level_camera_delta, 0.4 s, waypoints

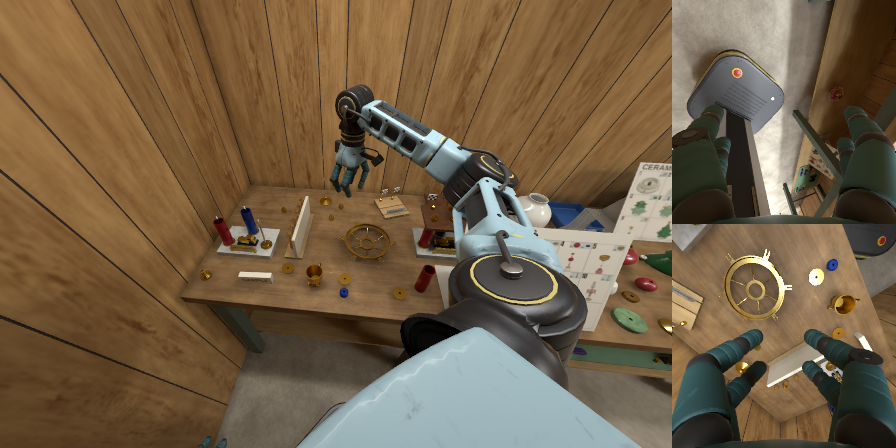R 40 384 538, -1 100 0, -65 0 -76, 38, tips 19 -27 131, 19 27 131, -19 27 131, -19 -27 131. L -254 665 -58, 21 92 33, 4 -34 94, 112, tips 19 66 131, 19 -66 131, -19 -66 131, -19 66 131. Base. Head -42 45. Camera 1458, 0 71 71, 100 0 0

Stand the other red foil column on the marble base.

R499500499500500500501t500500499i500500500m500501500r500500500 L499500500 B431486383
